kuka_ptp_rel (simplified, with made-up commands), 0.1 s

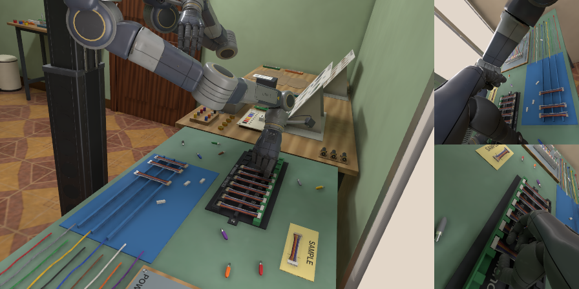R joints -14 69 -85 32 53 -106 145, 538 -48 10, -1 -1 -100, -13 -99 1, 10, tips 18 30 106, 18 64 107, 6 44 72, -10 40 62, -22 39 56. L joints 40 76 -43 144 97 -82 25, 223 21 319, 6 -25 -97, -23 94 -26, 96, tips 15 12 123, 21 -106 124, 4 -106 125, -13 -107 122, -28 -104 102. Torso joints 582. Base. Camera 474 -884 490, -11 89 -44, 98 18 12

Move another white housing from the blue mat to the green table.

R: PTP_REL {A1 0.94, A2 0.57, A3 0.24, A4 1.90, A5 -0.01, A6 -1.33, A7 0.35}
R: GRIP(9.9)
